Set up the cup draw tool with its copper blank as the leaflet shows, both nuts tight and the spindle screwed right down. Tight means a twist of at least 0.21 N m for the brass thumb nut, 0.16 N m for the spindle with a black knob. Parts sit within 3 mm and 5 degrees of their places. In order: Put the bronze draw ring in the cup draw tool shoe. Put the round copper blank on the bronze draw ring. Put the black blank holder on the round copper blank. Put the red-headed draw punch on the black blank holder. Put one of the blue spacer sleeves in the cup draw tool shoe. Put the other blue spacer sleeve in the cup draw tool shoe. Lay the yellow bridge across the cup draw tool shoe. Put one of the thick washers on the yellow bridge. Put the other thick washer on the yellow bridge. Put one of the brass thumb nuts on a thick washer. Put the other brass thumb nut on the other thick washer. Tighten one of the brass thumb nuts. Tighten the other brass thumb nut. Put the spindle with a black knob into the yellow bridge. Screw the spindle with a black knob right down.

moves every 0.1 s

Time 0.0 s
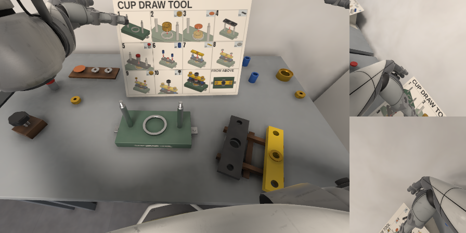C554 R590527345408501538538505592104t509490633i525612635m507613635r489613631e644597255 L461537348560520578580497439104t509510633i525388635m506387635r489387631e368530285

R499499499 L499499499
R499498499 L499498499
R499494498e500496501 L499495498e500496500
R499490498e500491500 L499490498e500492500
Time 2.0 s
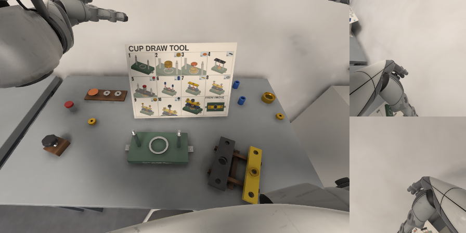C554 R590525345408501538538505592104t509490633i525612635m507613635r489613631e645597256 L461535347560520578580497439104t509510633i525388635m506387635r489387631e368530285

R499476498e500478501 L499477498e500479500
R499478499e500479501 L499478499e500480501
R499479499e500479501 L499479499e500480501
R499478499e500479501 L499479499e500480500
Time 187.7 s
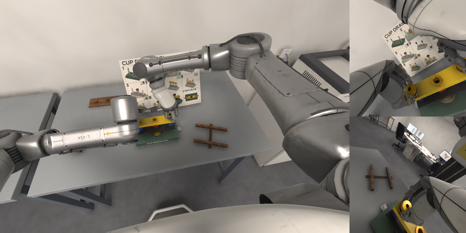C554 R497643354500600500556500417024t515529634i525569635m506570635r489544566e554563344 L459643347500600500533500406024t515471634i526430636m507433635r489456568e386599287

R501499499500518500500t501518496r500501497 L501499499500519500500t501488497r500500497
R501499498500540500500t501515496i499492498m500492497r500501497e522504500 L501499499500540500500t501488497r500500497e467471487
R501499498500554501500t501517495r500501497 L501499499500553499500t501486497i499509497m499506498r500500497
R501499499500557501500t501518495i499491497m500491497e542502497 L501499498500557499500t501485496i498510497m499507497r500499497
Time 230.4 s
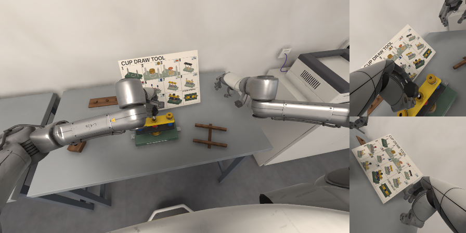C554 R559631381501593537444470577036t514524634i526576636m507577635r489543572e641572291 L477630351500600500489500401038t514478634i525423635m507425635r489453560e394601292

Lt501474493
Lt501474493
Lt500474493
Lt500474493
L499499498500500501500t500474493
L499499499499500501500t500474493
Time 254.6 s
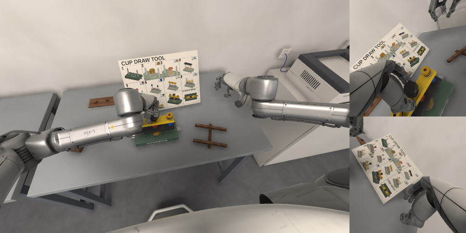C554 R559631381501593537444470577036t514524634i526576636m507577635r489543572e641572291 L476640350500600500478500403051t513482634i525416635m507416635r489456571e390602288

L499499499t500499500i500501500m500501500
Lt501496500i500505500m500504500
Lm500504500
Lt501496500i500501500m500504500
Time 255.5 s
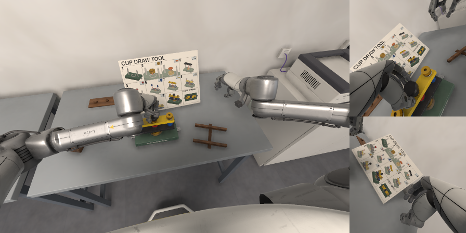C554 R559631381501593537444470577036t514524634i526576636m507577635r489543572e641572291 L476640350500600500477500403042t514476635i526417636m507420636r489456571e390602288

Lt501485497i499508499m499510498r500500497
L500499499500502500500t502480495i499511499m499512497
L500500499499521500500t501480495i499510499r500500497
L500500498499542500500t501485497i500506499m500508498r500500497
L499500498500554499500t501484497i500508499r500500497
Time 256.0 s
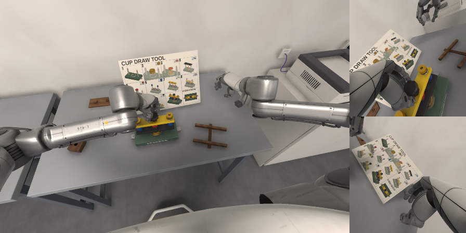C554 R559631381501593537444470577036t514524634i526576636m507577635r489543572e641572291 L476640351498600500451499413037t515474634i525418636m505424635r489456567e384596288

L502500496499557499500t501483496i500511498m501507498r500500497
L503500495499555499500t500483496i499514498m502507498r500499497
L505499493498552499500t500486496i499516497r500499497
L505499490498552499500t501486496i500513498m502503499r500499497e518469526
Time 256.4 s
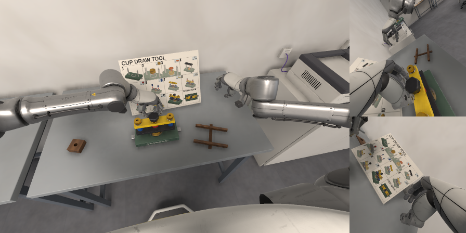C554 R559632380501593537444470577036t514524634i526576636m507577635r489543572e642571289 L475640352498600501404499471028t516467633i523416636m505432633r489455563e381574294

L505499487498553499500t500488496
L504498484498555499500t500489497r499499498
L503498482498558500500t500490497
L501498482497560501500t500490497r500499499
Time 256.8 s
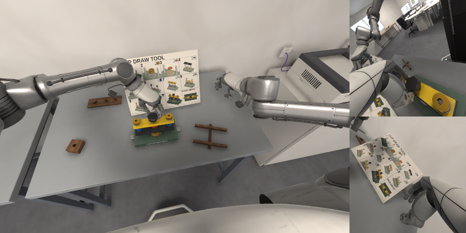C554 R559632379501593537444470577036t514524634i526576636m507577635r489543572e642571287 L476640352500600503406500534022t516465632i522414636m505439631r489454561e393571303

L499498481497561502500t500491497r500499500e557500528
L496498480498561502500t500491497e557496525
L492498482499561502500t500491497m501486505e554495520
L488498485499550502500t501485496i501518497m501488506e543498514
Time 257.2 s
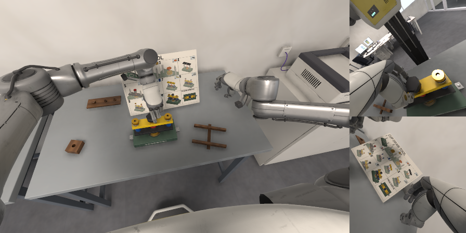C554 R558632379500593537444470577036t514524634i526576636m507577635r489543572e640571287 L477640351502600501462500592018t516467633i524415636m505449626r489453560e413570313

L486498487499528502500t501485496e522499506
Lt501485496
Lt501484496
Lt501483495
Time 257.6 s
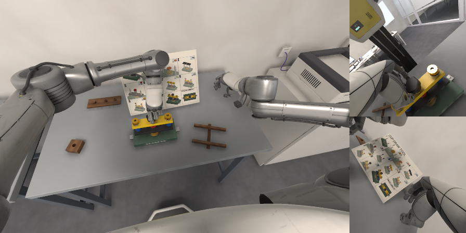C554 R557632379500593537444470577036t514524634i526576636m507577635r489543572e639571289 L478641350502600500494500600016t516468633i524416636m505456623r489453560e418569315

L496498496500500499500t501483495
Lt501483495
Lt501484495
Lt501484495
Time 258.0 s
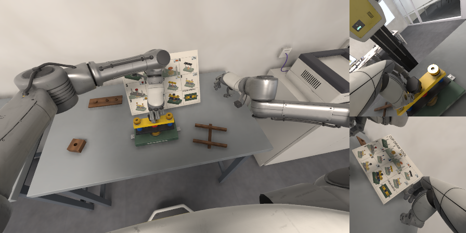C554 R558631380501593537444470577036t514524634i526576636m507577635r489543572e641572290 L480641352504600501493500600017t516467633i525417636m505452624r489453560e421570317

L493500496500501502500t501484495
L499499498500500500500t501484495
Lt501484495
Lt501485495m501488507
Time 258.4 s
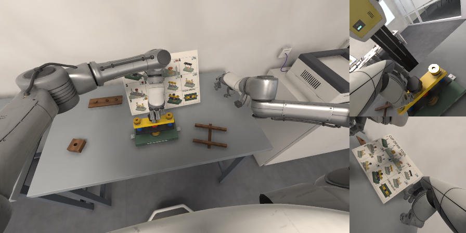C554 R558631381501593537444470577036t514524634i526576636m507577635r489543572e641572290 L481640352505600501493500600020t516466633i526417636m506444629r489453560e422570317

Lt501485495i498518497m500499501
Lt501485496i498517498m500503499
L500499499500500500500t501485496m500503498
Lt501485496i498517497
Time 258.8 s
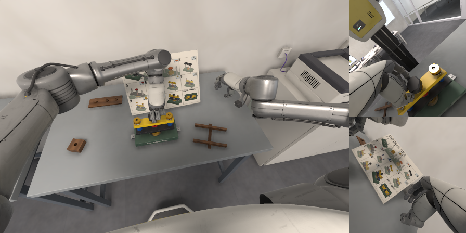C554 R559631381501593537444470577036t514524634i526576636m507577635r489543572e641572291 L481640352505600500493500600020t516466633i527417636m506443630r489453560e422571318

Lt501485496i498518497m500503499
L497499499t501485495i498518496m500495503
Lt501486496
L492499497500499502500t500492498i499510499m500498501
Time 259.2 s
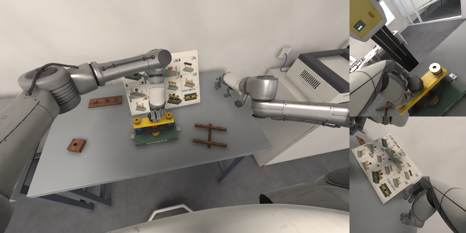C554 R559631381501593537444470577036t514524634i526576636m507577635r489543572e641572291 L482640352505600500493500600017t516463633i526420636m506441631r489453560e422571318

L483499494500497504500t500499500i500501500m500504498
L478500493500488505500t500500499i501499500
L479500494499470504500i501497500m500502498e470501492
L481501496499456502500t501494498m500499499e460502487
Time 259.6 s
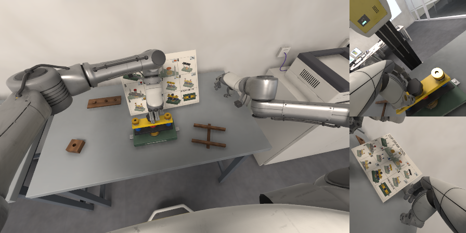C554 R557632381500593537444470577036t514524634i526576636m507577635r489543572e638572290 L478640351501600501474500596027t515474635i526419636m506443630r489453560e413571315

L482501496499450501500t501492498i500497500
L484501494499449501500t501493498i500495500m501499499
L486502493498449501500t500498498i500494499m501490501r500502505
L489503492498450501500t500502499i500493499m502485502r500501506e458501476
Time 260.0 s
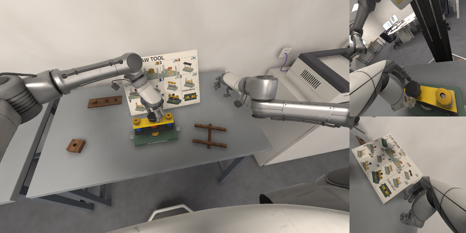C554 R558631380501593537444470577036t514524634i526576636m507577635r489543572e640572290 L477639351500600501417500556041t514477634i526413636m505427632r489454562e396572307

L493503493499450500500t499504499m502485502r500501506e462496477
L497501496500450500500t499506500i499499500m503490502r500501505e468495479
L499500498500451500500t499504500i499502500m503494501r500502504e474501480
L501500498500460499500t500502501i500503500m501500501r500501503
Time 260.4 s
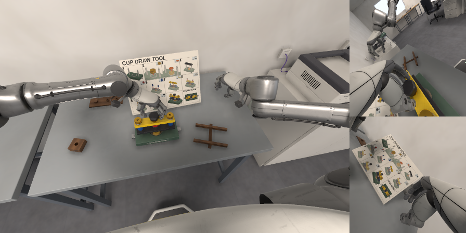C554 R559631381501593537444470577036t514524634i526576636m507577635r489543572e642572291 L476641351498600499401498488056t513482633i525410636m508411635r489456569e383570299

L502499497501478498500i500503500m499504500
Li500503500m499505500
Li500503500
Li500503500
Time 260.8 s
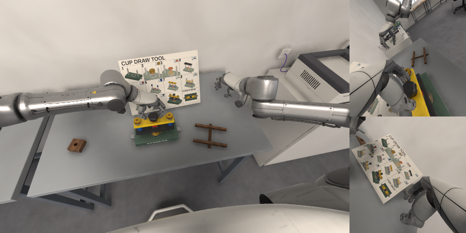C554 R559632381501593537444470577036t514524634i526576636m507577635r489543572e641572291 L476640350500600500405500469052t513483634i526414635m507415635r489456571e380573296

Lt500498500m500502500
Lt501495500i500505500m500505500
Li500505500
Lt501496500i500505500m499500500
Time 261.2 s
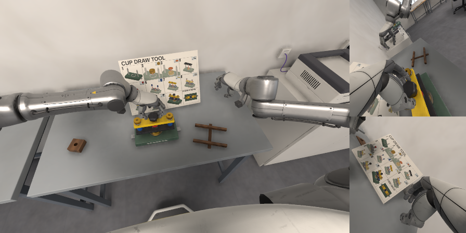C554 R559632381501593537444470577036t514524634i526576636m507577635r489543572e641572291 L476640350500600500405500469046t514479634i526417636m507417635r489456571e380573296

Lt501496500i500499500
Lt501496500m500499500
Lt500499500i500503500m500501500
Lt501489497i499510498m500507498r500500499
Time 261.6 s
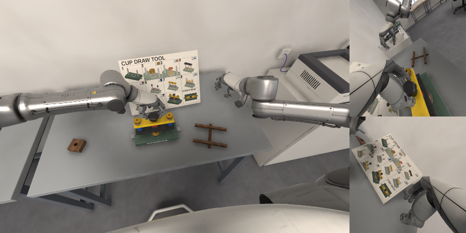C554 R559632381501593537444470577036t514524634i526576636m507577635r489543572e641572291 L476640350500600500405500469043t514476634i526417636m507417636r489456571e380573296

Lt502479494i499515497m500513496r500500497
Lt502473492i498517496m500514496
L499499499500507500500t502474492r500500497
L498500499500524501500t502473492i498516497r500500497
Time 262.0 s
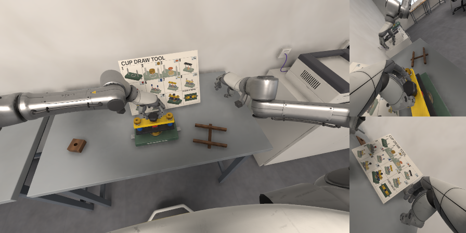C554 R559632381501593537444470577036t514524634i526576636m507577635r489543572e641572291 L476641350500600500404500472039t515474634i526420635m506419635r489456568e380572297

L498500499500540501500t502474492r500499497
L499499499500549500500t502475493m500513497r500499497
L500499498499553500500t501475492i498518496r500499497
L500499497499554500500t501475492r500499497
